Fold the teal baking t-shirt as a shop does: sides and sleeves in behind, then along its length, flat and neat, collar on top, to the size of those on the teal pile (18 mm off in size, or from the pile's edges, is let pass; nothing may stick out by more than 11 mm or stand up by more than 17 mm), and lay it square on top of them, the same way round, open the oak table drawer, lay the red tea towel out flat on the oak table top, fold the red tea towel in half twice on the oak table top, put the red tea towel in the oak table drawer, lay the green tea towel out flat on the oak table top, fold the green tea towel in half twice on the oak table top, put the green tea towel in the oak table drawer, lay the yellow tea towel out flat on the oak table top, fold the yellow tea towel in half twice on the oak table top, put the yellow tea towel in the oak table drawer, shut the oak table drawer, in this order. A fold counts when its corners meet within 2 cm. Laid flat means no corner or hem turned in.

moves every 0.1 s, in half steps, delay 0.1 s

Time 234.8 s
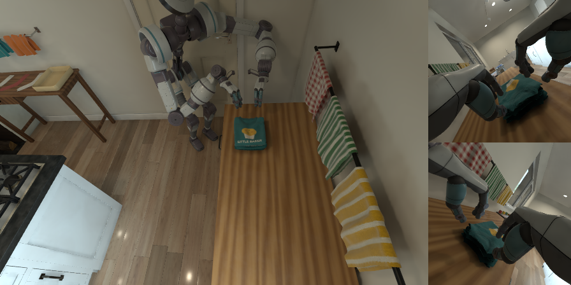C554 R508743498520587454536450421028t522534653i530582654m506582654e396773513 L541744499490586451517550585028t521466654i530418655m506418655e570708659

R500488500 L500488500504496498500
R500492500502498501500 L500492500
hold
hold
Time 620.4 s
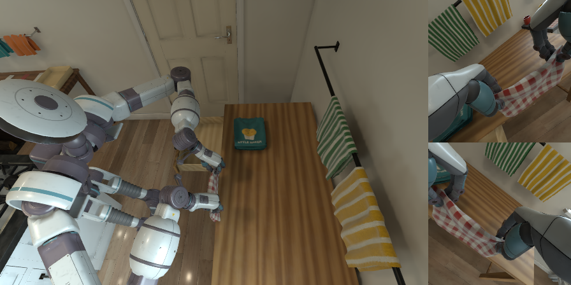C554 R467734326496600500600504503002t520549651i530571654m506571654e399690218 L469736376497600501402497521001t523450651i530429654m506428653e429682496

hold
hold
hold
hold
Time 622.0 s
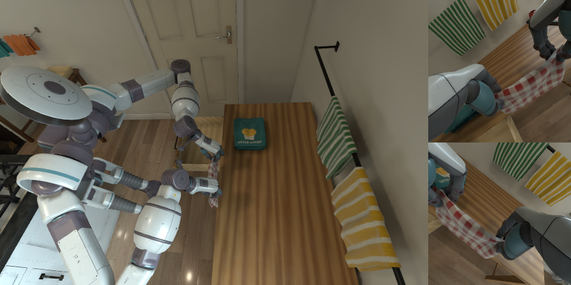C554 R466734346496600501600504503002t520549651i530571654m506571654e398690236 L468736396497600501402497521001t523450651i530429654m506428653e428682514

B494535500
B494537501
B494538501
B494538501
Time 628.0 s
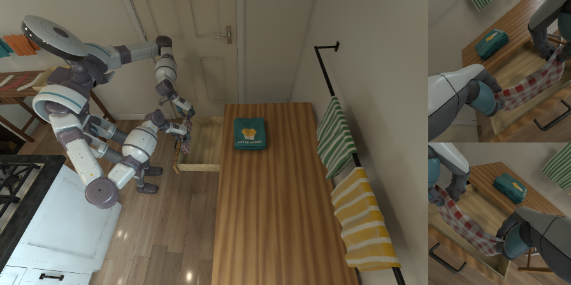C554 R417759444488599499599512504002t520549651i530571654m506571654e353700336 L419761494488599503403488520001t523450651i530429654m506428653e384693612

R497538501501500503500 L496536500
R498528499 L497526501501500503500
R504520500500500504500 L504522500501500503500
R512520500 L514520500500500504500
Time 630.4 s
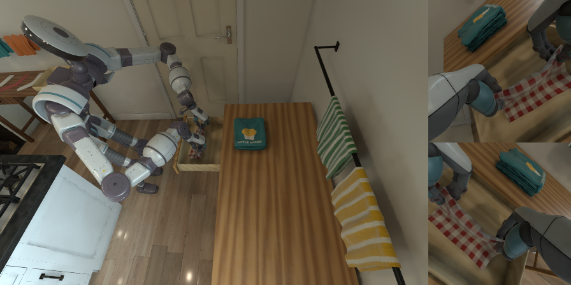C554 R439781442475597499597525504002t520549651i530571654m506571654e362707346 L441782492475597505405475520001t523450651i530429654m506428653e391700601

R533526497501500503500 L533526497501500503500
R533528497500502504500 L533528497500500504500e513502480
R533530497500500504500 L533530497500500504500
R532532499500500504500e518504521 L531530496502500504500
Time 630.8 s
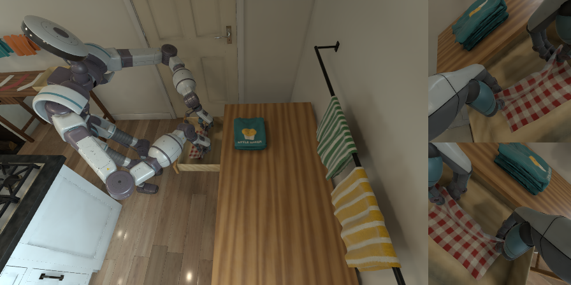C554 R445786442472596499596528503002t520549651i530571654m506571654e365709349 L447788491472596506406472520001t523450651i530429654m506428653e392701598

R530532498 L530530498502500504500
R530528498501500503500 L528528497501500503500
R523526498 L523528498
R518520497 L520522499
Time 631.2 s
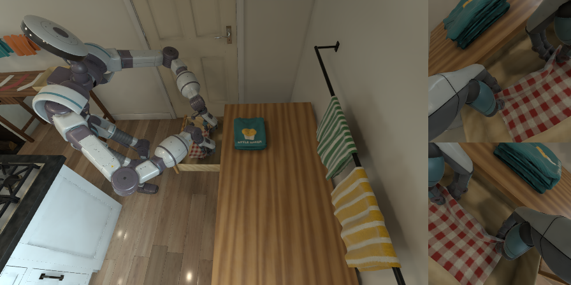C554 R451792441469595499595531503002t520549651i530571654m506571654e368710354 L453794490470595507407469520001t523450651i530429654m506428653e395703592

R513516499 L513514499
R507510500 L507510500
R503506499
L502502501
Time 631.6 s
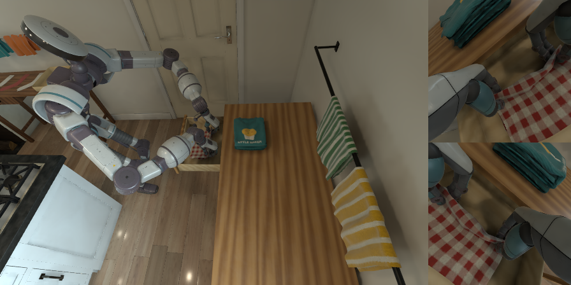C554 R454795441469595499595531504002t520549651i530571654m506571654e369712356 L456797490470595507407469520001t523450651i530429654m506428653e395705590

R500500500
hold
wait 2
R503500499499500497500 L504500498498500499500
R507500500500500496500 L508502498498500496500i499510497
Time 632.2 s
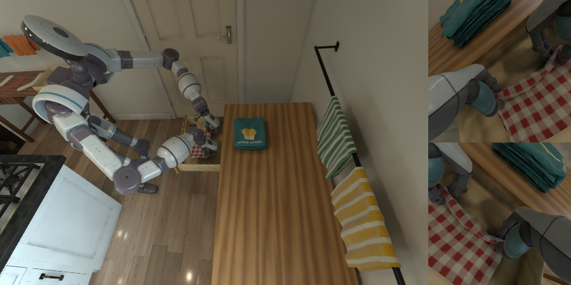C554 R454795441469595499595531504002t520549651i530571654m506571654e369712356 L456797490470595507407469520001t523450651i530429654m506428653e395705590

R510500499500500493500t503507498i499494498m500498499 L511504498500500493500t500494498i499507498m500502499
R511498498499500490500t502498501i499500500m500501500 L511504498499500490500t499503501i499500500m500499500
R507498500499500490500t501491503i500505501m500505501 L508504498497500491500t499510502i500494501m500495501
R504500500501500491500 L504502500497500491500t499509502i500496501m500497501
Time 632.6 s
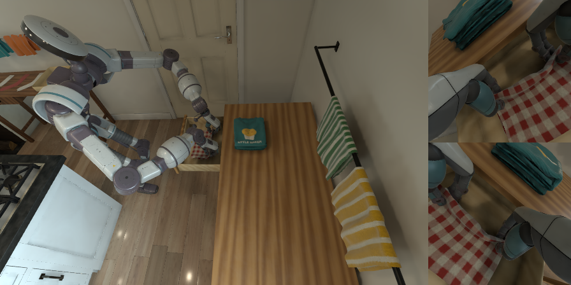C554 R456795441474597499597526503003t520548651i529572654m506572654e369712355 L458798490475597506406474520002t522451651i530429654m505428653e395706590

R502502501502500489500t500490501i501507500m499506500 L503502499498500489500t499511502i500493501m500495501
R502500501500500488500t500497500i500501500m499501500 L501502498498500489500t500503500i500498500m500499500
R502500501500500488500t500496500i500503500m500503500 L501502498499500490500t500504500i500496500m500496500
R503502499501500491500t500499500i500501500m500501500e494500491 L502500501499500490500t501500500i501500500m501500500
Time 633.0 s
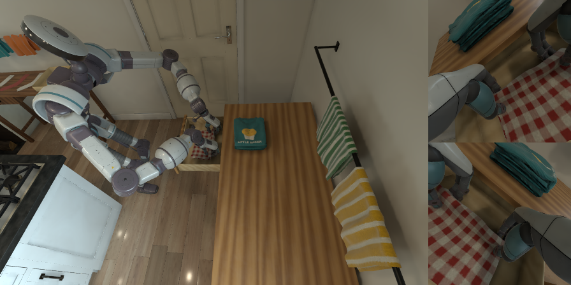C554 R457795441483598499598517504019t521538653i530578655m505578654e366714354 L459798489483598504404482521019t521462653i530423655m505423654e393708592

R501504498501500491500t500496500i500504500m500504500 L500502500497500491500t500503500i500497500m500496500e495502508
R502502501499500490500t500499500i500501500m500501500 L503502499497500491500t500501500i500499500m500499500
R503502499500500488500t500496500i500504500m500504500 L504500500498500489500t500505500i500495500m500495500
R503504499502500489500t500499500i500501500m500501500 L502502501499500490500t500501500i500499500m500499500
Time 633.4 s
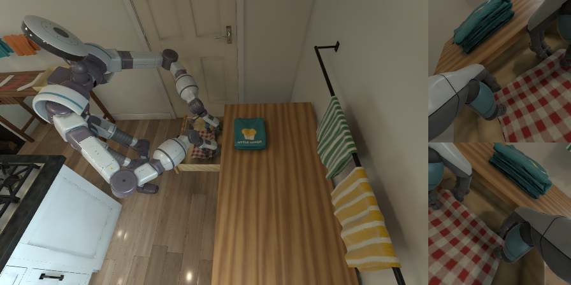C554 R458796441489599499599511504025t521535653i530580655m506580654e365714353 L460798489489599502403489521023t521464653i530420655m506420654e392708594

R504502500501500491500t500496500i500504500m500505500 L503502499499500490500t500504500i500496500m500496500
R506500502499500490500t500499500i500501500m500501500 L507502497498500489500t500501500i500499500m500499500
R506502502499500490500t500496500i500504500m500504500 L506504499497500491500t500504500i500496500m500496500
R504502500501500491500t500499500i500501500m500501500 L506502499497500493500t500501500i500499500m500499500
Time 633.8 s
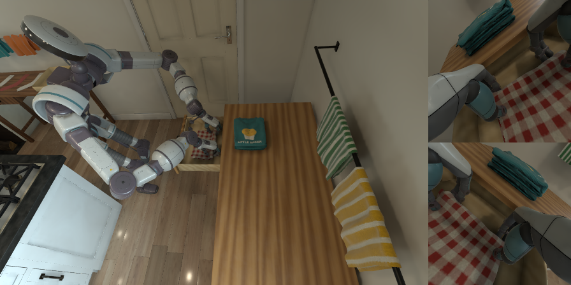C554 R459796441496600500600504504031t521533653i530584655m506584654e363716352 L461799489497600501402497521030t521467653i530417655m506417654e390710595

R504502500502500494500t501495500i500504500m500504500 L506500499499500494500t500504500i500496500m500496500
R503502499500500496500t501493500i500507500m500506500 L506500499500500496500t500507500i500494500m500494500
R503500499m500506500 Li500493500m500493500
Rt500496500
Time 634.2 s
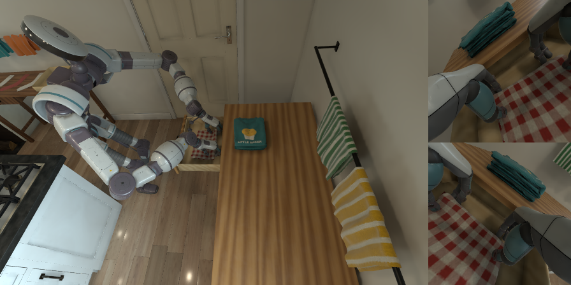C554 R460796441501600500600499504039t521528653i530588655m506588654e362717352 L462799489501600500402501521038t521471653i530413655m506412654e389711595

hold
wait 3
Li500501500m500501500
R500500500499500502500
R500500500501500503500 L503500499501500503500t501499500i500502500m500502500
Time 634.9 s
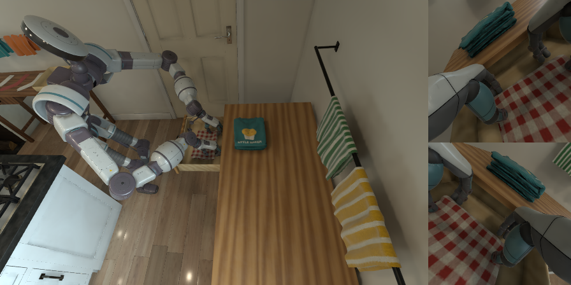C554 R460796441501600500600499504047t521524653i530592655m506592654e362717352 L463799489501600500402501521047t521475653i530408655m506408654e389711595

R502500501500500504500 L506500499501500506500i500501500m500501500
R503500499500500507500 L506500499500500507500t500498500i500502500m500501500
R502500501500500507500 L506500499502500508500t500497500i500503500m500501500
R500500500500500507500t500501500i500499500 L504500500502500508500t500493499i500505499m500502499
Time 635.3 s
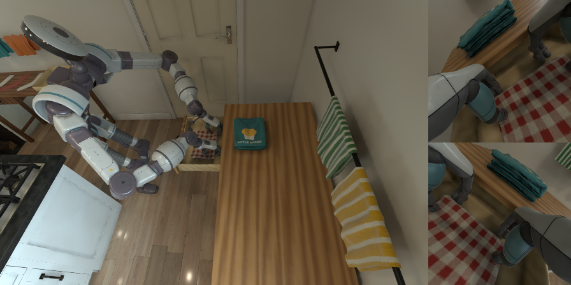C554 R460797441498600500600502504047t521524653i530592655m506592654e363716352 L463799489498600500402498521045t521474653i530410655m506409654e390710594

R500502500500500507500 L506500502502500508500t501488498i500509498m500504499
R501502498500500507500t500503500i500498500m500498500 L506500502502500508500t500500501i500502500m500501500
R498504499t500502500m500499500 L507502500t500502501m500499501e509490494
R496504500499500502500t500507499i500496499m500498499 L504504500t500498500i500501500m500500501
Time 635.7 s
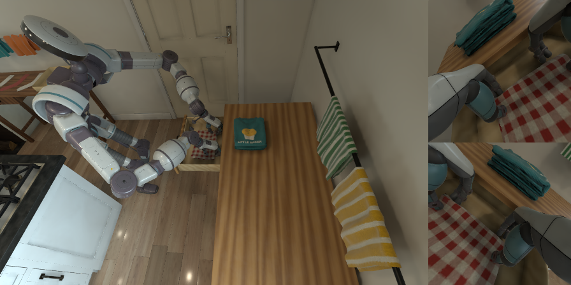C554 R460797441492600500600508504044t522526653i530591655m506591654e365716353 L463800489492600502403492521032t522468653i530416654m506415654e392709592

R493506500t500502500i500497500m500498500 L504504500500500500500t501488497i500507498m500503499
R493506500499500497500i500499500m501500500 L503506502t501484496i500511498m500505499
Rt500505499i500496500m500498500 Lt499504501i500498501m500500501
R498502499t499500500i500499500m500499500
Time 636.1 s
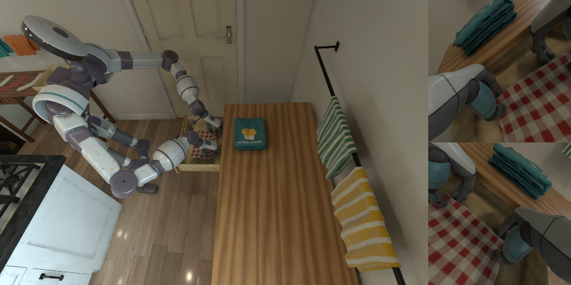C554 R459798441493600500600507504039t522529653i530588654m506589654e364716353 L464801489493600502402493521016t522457650i530423653m506418653e392709592

Rt499500500m499500500
Rt500506499i500496499m500498500 Lm500498501
Rt500499500i500499500m500499500 L500500500500500500500
R498500499t500502500i500497500m500496500 Lt501498500i500501500m500501500
